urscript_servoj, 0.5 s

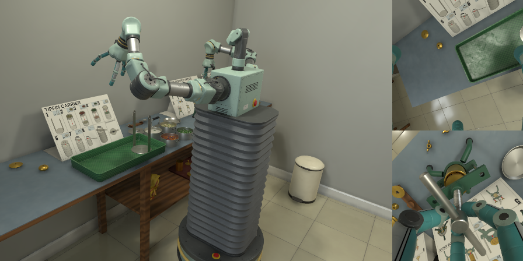R joints 116 64 -105 88 -120 120 143, 483 -450 1090, 2 2 -100, 95 32 3, 8, tips 0 -11 146, 12 7 146, -9 6 146. L joints 118 76 -70 104 -153 148 -127, 424 498 1262, 47 14 -87, 3 -99 -14, 142, tips 0 82 147, 71 -41 147, -71 -41 147. Torso joints 382. Base. Camera -668 1412 1564, 51 -78 -38, -82 -57 7
servoj([2.0209, 1.1235, -1.8301, 1.5328, -2.0914, 2.0933, 2.4971]) # right
rq_move(240) # right
set_thumb([0.000, -0.011, 0.146]) # right
set_index([0.012, 0.007, 0.146]) # right
set_middle([-0.009, 0.006, 0.146]) # right
servoj([2.0663, 1.3276, -1.2250, 1.8092, -2.6679, 2.5831, -2.2157]) # left
rq_move(0) # left
set_thumb([0.000, 0.082, 0.147]) # left
set_index([0.071, -0.041, 0.147]) # left
set_middle([-0.071, -0.041, 0.147]) # left
set_torso([0.382])
set_base([0.000, 0.000, 0.0000])

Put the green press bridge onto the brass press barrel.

servoj([1.9890, 1.1364, -1.8195, 1.5537, -2.0883, 2.0613, 2.5238]) # right
rq_move(255) # right
set_thumb([0.002, 0.001, 0.140]) # right
set_index([-0.005, -0.004, 0.134]) # right
set_middle([0.004, -0.001, 0.138]) # right
servoj([2.0662, 1.3288, -1.2246, 1.8096, -2.6673, 2.5828, -2.2160]) # left
set_base([0.000, 0.000, -0.0002])
